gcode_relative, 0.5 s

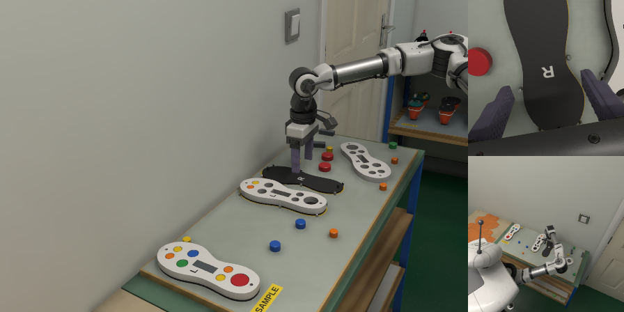R 723 140 76, 0 0 -100, -46 89 0, 77. Base. Camera -97 833 623, 78 -45 -44, -53 -85 -5

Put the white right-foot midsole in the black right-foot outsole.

G91 G1 X-1.9 Y-28.3 Z6.4 A0.0 B0.0 C-7.3 S76.8
